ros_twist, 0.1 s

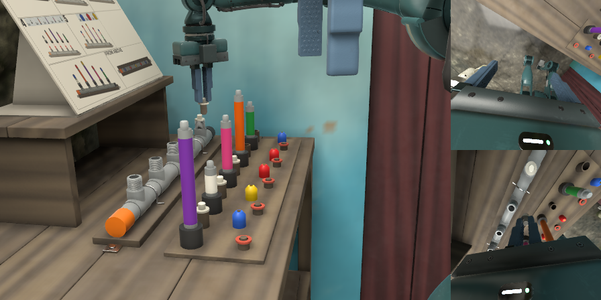R 487 -459 157, 0 0 -100, -88 -48 0, 11. L 368 224 321, 0 0 -100, 0 -100 0, 110. Base. Camera 453 629 365, -1 -96 -29, -100 2 -4

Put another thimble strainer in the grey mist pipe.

right_twist: {linear: {x: 0.104, y: 0.022, z: -0.050}, angular: {x: 0.00, y: 0.00, z: 0.00}}
right_gripper: {position: 0.009}
left_twist: {linear: {x: 0.000, y: 0.000, z: 0.000}, angular: {x: 0.00, y: 0.00, z: 0.00}}
left_gripper: {position: 0.110}
cmd_vel: {linear: {x: 0.000, y: 0.000}, angular: {z: 0.00}}
